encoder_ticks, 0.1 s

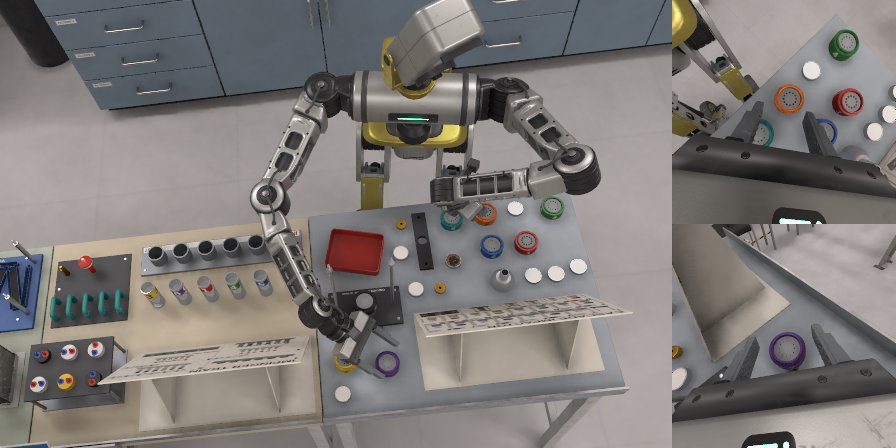R joints 78 24 -89 55 -50 44 -63, 634 -35 58, 28 77 -58, 94 -34 0, 74. L joints 113 28 -115 128 121 -90 43, 229 160 94, -36 39 -84, 73 68 0, 56. Torso joints 310. Base. Camera 1126 25 1625, -47 -12 -88, -10 99 -8
2938,2323,1038,2677,1481,2547,1335,74,3330,2365,737,3505,3424,1020,2532,56,310,0,0,2048

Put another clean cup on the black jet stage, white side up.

2939,2323,1038,2677,1481,2548,1335,74,3330,2520,662,3547,3422,1032,2608,56,310,0,0,2048
